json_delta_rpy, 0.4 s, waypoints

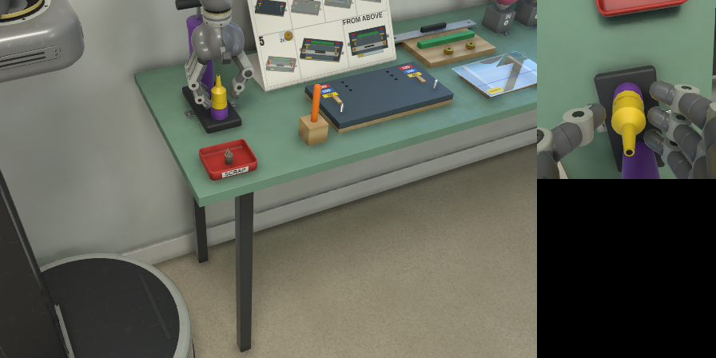R 457 44 89, 0 0 -100, -96 27 0, 45, tips 0 -35 175, 30 33 178, 0 34 178, -30 32 178. Base. Camera 27 -953 792, 37 65 -67, 88 -47 3

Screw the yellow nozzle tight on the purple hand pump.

{"arm": {"position": {"x": -1.0, "y": 1.8, "z": -0.2}, "rotation": {"roll": 0.0, "pitch": 0.0, "yaw": 47.1}, "thumb": {"thumb_x": 0.0, "thumb_y": 0.1, "thumb_z": 0.1}, "index": {"index_x": 0.0, "index_y": -0.6, "index_z": 0.3}, "middle": {"middle_x": 0.0, "middle_y": -0.1, "middle_z": -0.5}, "ring": {"ring_x": 0.0, "ring_y": 0.3, "ring_z": 0.1}}}
